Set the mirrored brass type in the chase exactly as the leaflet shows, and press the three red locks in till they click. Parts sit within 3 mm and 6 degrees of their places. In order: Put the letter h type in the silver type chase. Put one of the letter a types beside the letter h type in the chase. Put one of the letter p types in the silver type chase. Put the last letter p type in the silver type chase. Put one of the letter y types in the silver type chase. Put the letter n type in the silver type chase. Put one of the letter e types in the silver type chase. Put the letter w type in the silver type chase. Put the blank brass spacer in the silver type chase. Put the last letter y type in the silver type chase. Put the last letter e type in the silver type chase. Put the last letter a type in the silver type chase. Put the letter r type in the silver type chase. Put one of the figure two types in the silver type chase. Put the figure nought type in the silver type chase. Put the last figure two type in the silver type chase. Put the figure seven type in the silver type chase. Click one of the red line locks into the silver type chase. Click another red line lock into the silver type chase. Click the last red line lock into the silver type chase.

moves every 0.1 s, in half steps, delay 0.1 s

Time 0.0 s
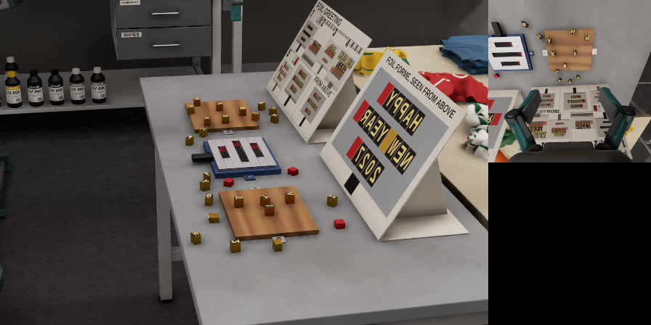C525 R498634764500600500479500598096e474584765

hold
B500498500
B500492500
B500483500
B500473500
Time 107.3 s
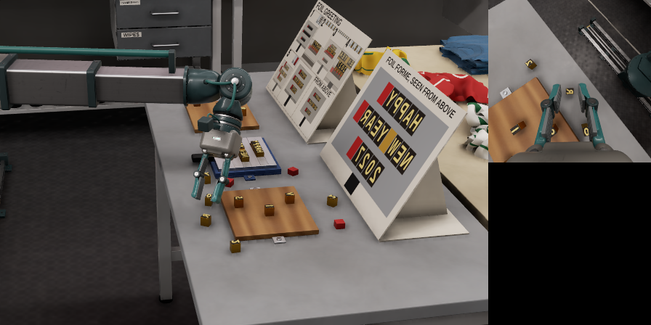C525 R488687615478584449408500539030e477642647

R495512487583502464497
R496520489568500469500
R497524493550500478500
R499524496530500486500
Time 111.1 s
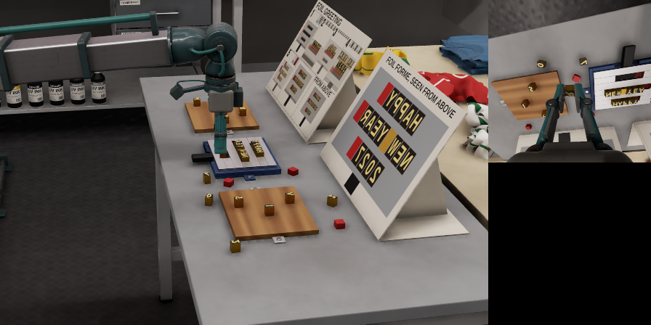C525 R494677657500600499501501600017e469623655

R520500635502604500500
R520500635502604498500
R520500635500604498500
R520500635500604500500
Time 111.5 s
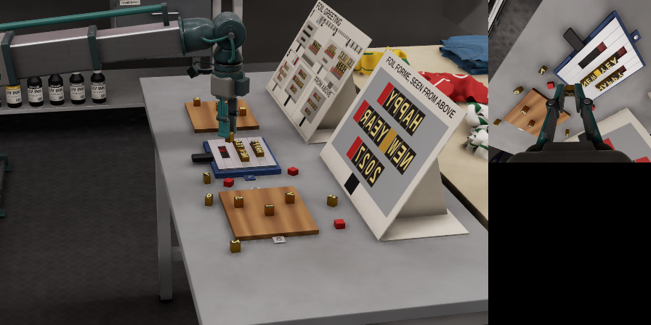C525 R498677680500600500557500582017e473623674

R521506633500602500500
R519524621502592500500
R515544603502578498500
R511560572502556498500
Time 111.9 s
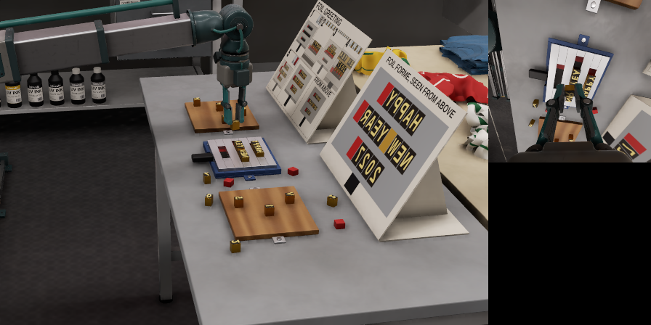C525 R501679701500600500592501539017e477624693

R507564544500534500500
R502552519500516500500
R501536506
R500520502
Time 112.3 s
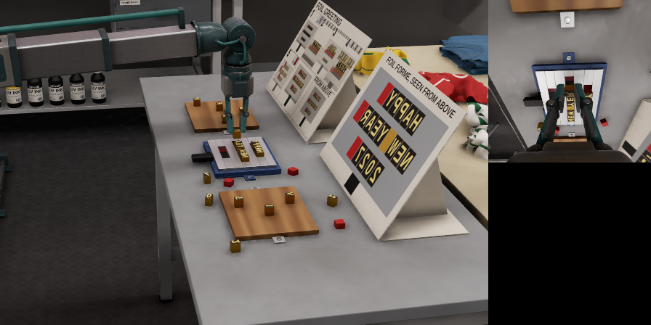C525 R502689709500600500598500520017e478632702

hold
R500504500
hold
hold
hold
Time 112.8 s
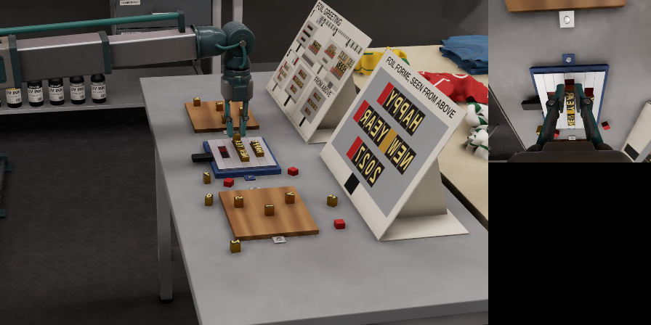C525 R502690709500600500598500520017e478635702

R500500498
R501502494
R502506492
R501510494
R501512496
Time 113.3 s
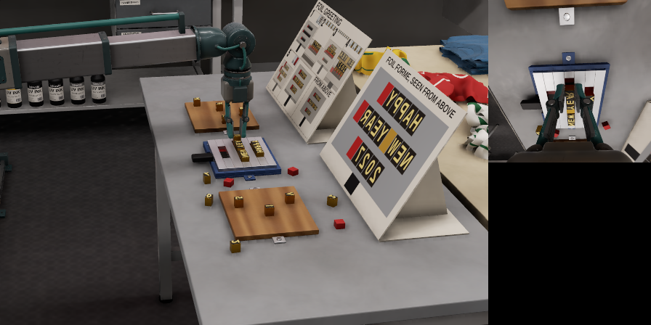C525 R503691708500600500598500520017e478635701

R500512498
R500512498
R500510498
hold
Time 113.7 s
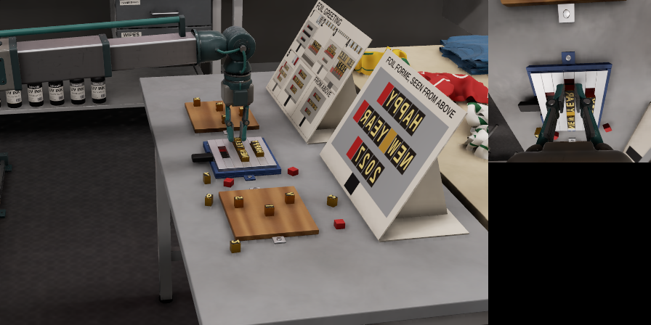C525 R503693707500600500598500520017e479637701

hold
R500500500500500500510
hold
hold
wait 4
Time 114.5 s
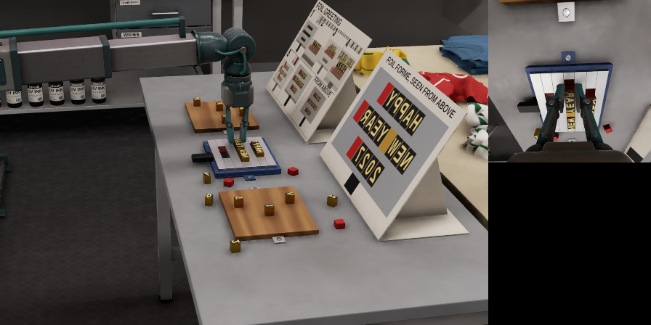C525 R503694707500600500598500520018e479637701

hold
hold
hold
R500488498
R501472496500498500500
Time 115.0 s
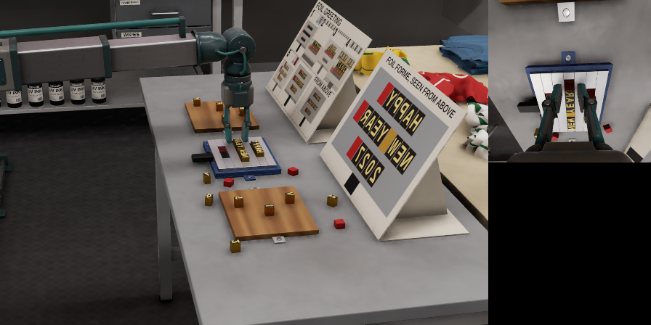C525 R503694707500600500598500520027e479637701

R506442491500492500500
R514422481500482500500
R531418462500464500500
R545430440500446500500
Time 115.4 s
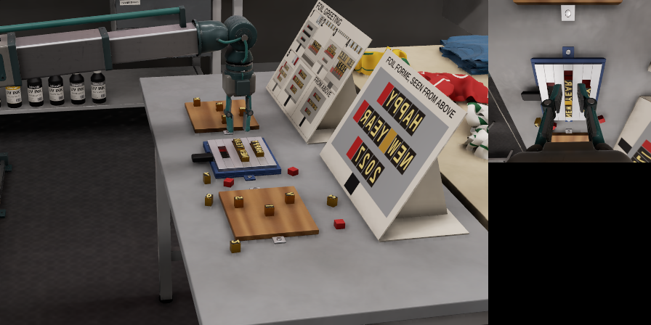C525 R504684705500600500597500526027e479631700

R563456417500426500500
R574478403500412500500
R582494393500404500500
R584500391500400500500
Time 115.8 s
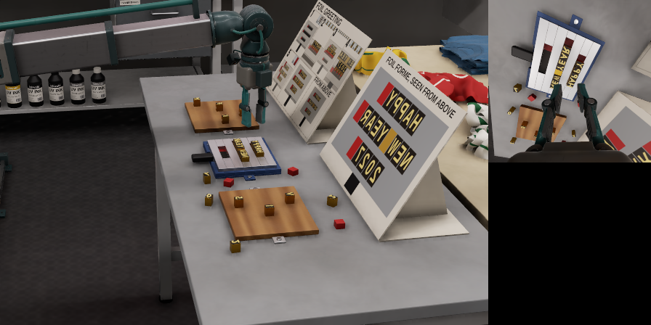C525 R514677692500600500578500563027e488623689

R585500389500398500500
R585500389500398500500
R585500389498398500500
R584502391498398500500
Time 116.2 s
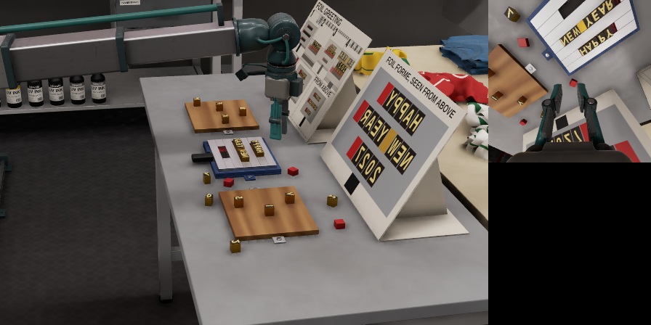C525 R528677674500600501531499595027e502622673

R582500391498398498500
R583502389500400500500
R582504391500400500500
R582512395500402500500
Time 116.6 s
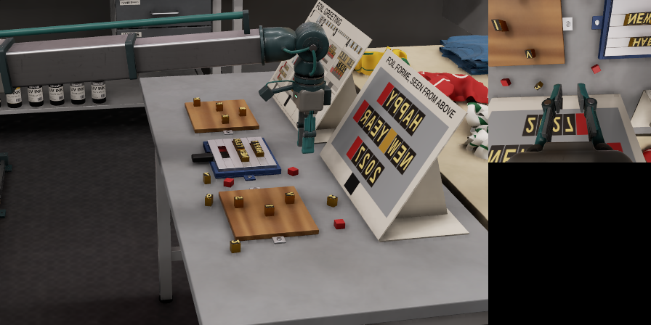C525 R540677658500600500480500598027e516622657

R570534409500414500500
R557556426500430498500
R537570451500454500500
R520568472498474498500
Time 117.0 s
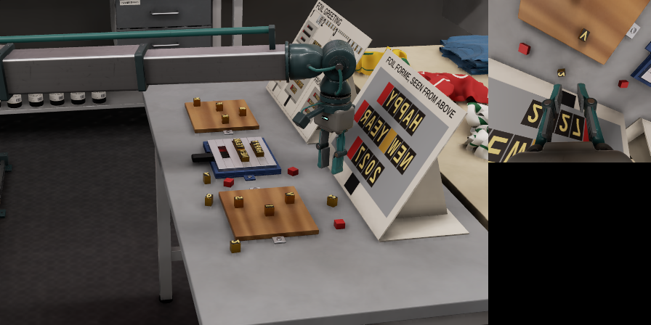C525 R554683641500600501432499573027e528626643

R509552488
R503534495
R500518498500500500500
R500510500
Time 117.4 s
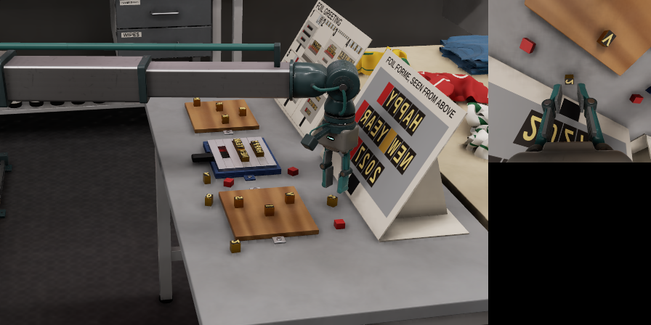C525 R555691638500600500427500568027e530635640

hold
hold
hold
R500510500
R500518500
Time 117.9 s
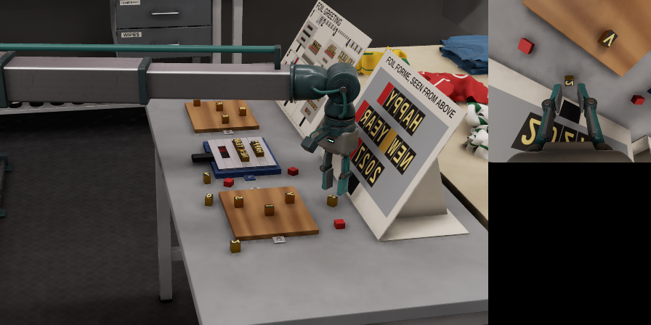C525 R555692638500600500427500568027e530636640

R500524500
R500522500
R498516500
R500510500500500500480
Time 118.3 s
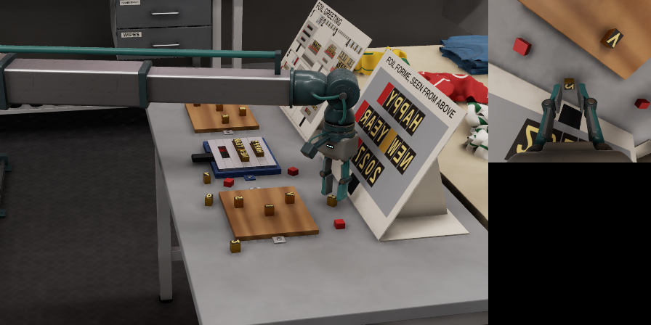C525 R555696638500600500427500568027e531639640

hold
R500502500
hold
hold
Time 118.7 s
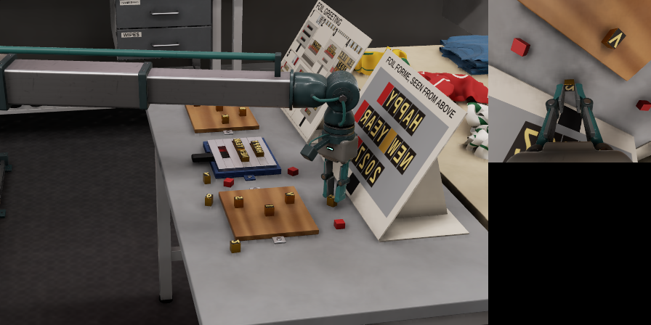C525 R555697638500600500427500568018e530640640

hold
R500498500
R500488500
R498470502
R492440507500496500500
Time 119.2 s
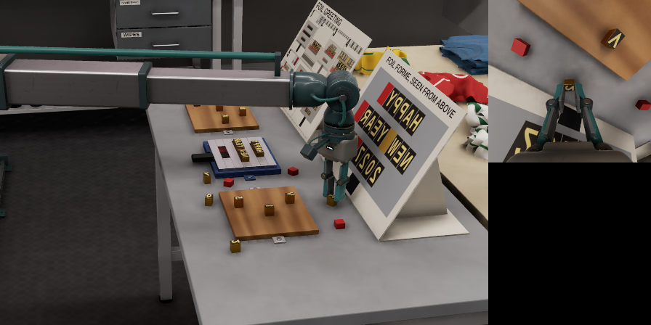C525 R555696638500600500427500568017e530640640

R480414516500492500500
R460406534500482500500
R437418554500472500500
R412446577500460500500
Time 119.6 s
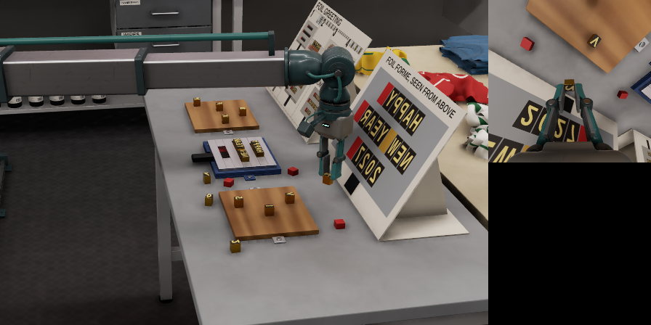C525 R551683641500600500423500564017e528629642

R392474594500450500500
R380492603500444500500
R375498608500442500500
R375500608500442500500
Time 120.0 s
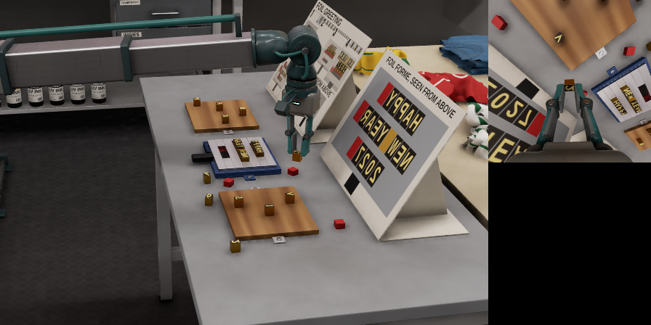C525 R534678657500600500408500540017e511623654

R375500608500442502500
R375502608500442502500
R375506606500444502500
R385520598502448500500
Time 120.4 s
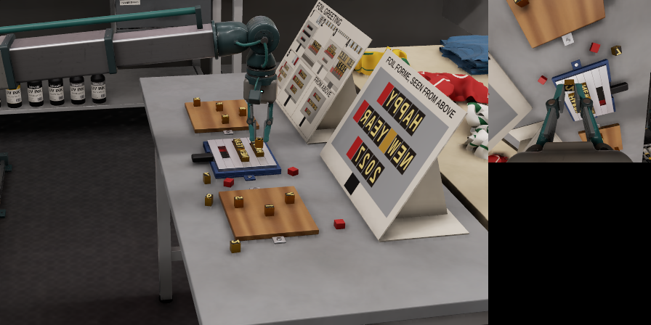C525 R513678675500600499400500507017e491623670

R403538584502456500500
R430554559502468500500
R458562536500480500500
R480550518
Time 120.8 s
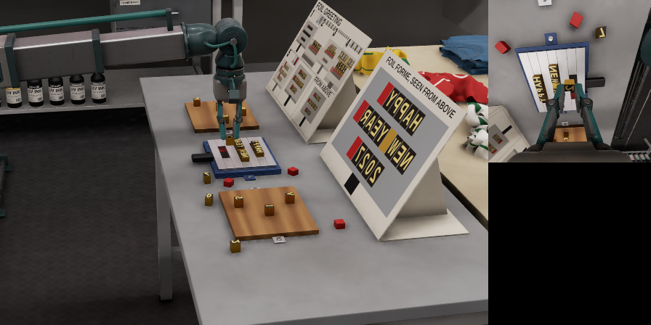C525 R498684688500600500401500483017e474628683

R492534507500496500500
R500518502
R500508500
R500504500
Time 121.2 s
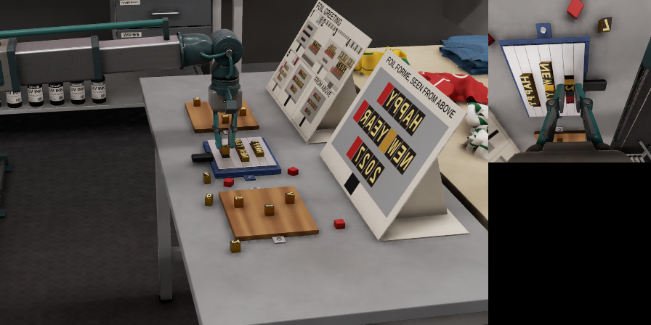C525 R496690689500600500402500480017e471634685

hold
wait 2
R500502498
R501504496
R501506496
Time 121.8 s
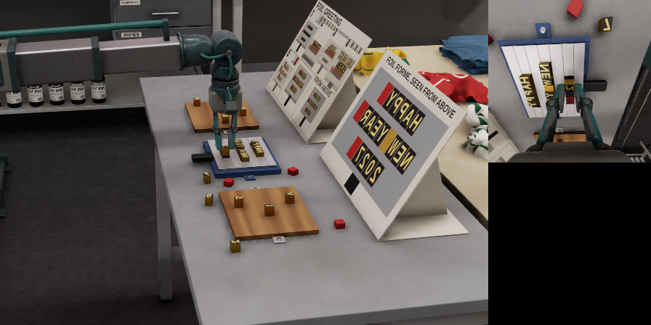C525 R496691689500600500402500480017e471635685

R501508496
R500510498
R500512498
R500512498
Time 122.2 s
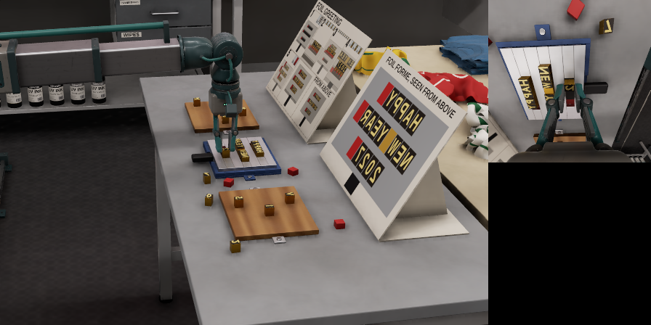C525 R496692689500600500402500480017e471636684

R500510498
R500506498
hold
R500502498500500500510
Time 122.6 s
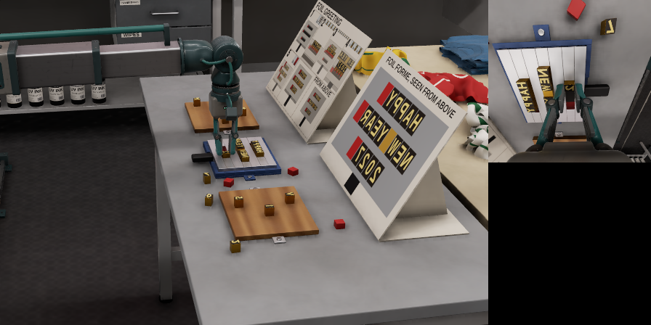C525 R496694688500600500402500480017e471637684

hold
hold
hold
hold
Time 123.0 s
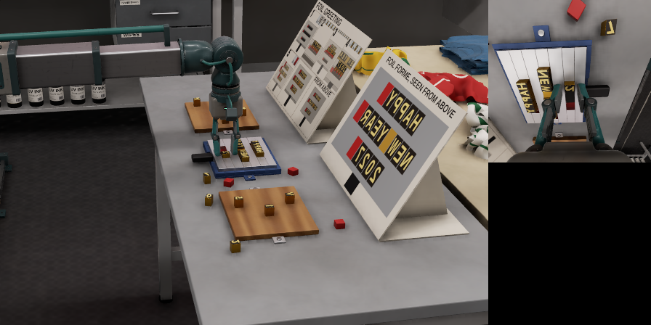C525 R496694688500600500402500480027e472637684

hold
R500486500
R498472500500502500500
R498444491500510500500
R496426481500522500500
R494422460500544500500
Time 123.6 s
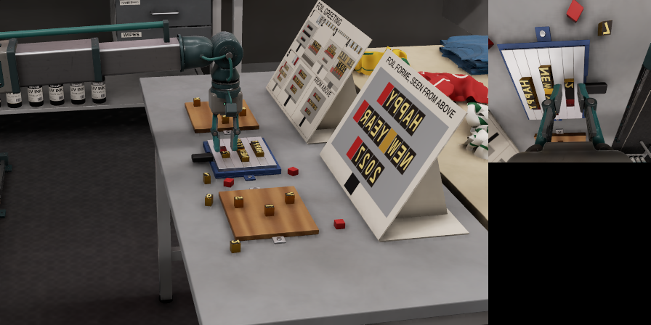C525 R496690688500600500402500482027e471634684

R490434441500564500500
R487460426500582500500
R485480415500592500500
R484494413500598500500
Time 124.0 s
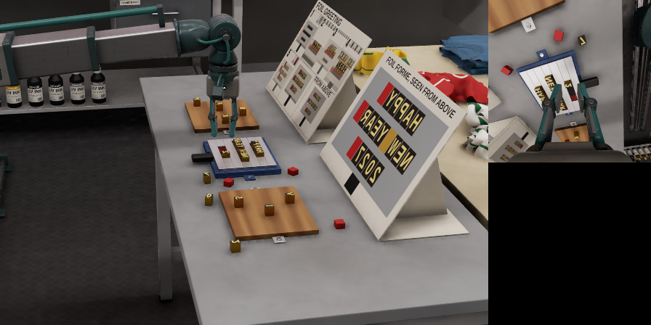C525 R495678680500600500401500513027e470624676

R485498409500600500500
R484500411500600500500
R485500409500600500500
R484500411500600500500
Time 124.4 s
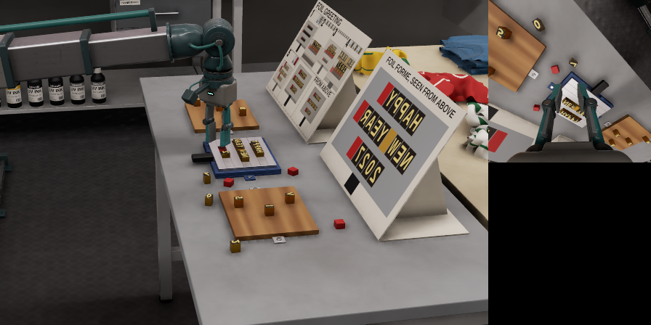C525 R492678665500600500423500564027e467624663

R484500411500598500500
R484504411500598502500
R484512411500598502500
R486532419500590500500
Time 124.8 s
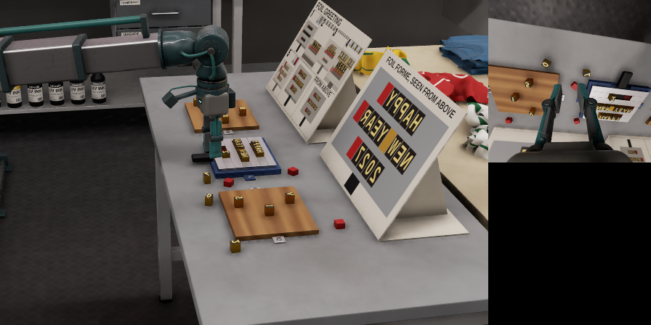C525 R489678650500600500470500595027e464624650

R488554430500578500500
R492566453500554500500
R496566472500532500500
R498548489
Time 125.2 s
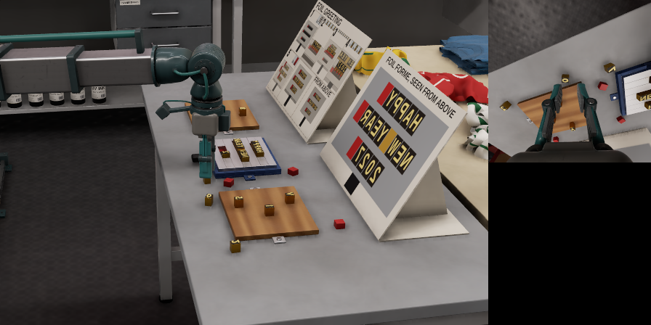C525 R488683639500600501513499599027e463630640

R499532496
R500516498
R500508498
R500504500
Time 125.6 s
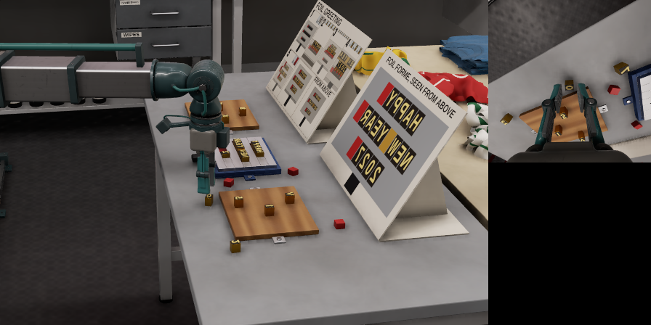C525 R487692636500600501522499597027e462636638

hold
hold
hold
R500510500
R500518500
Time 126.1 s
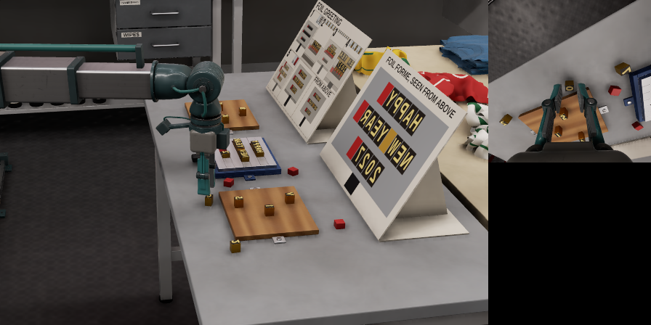C525 R487692636500600500522500597027e462636639

R500524500
R500522500500498500500
R500516500
R500510500500498500480
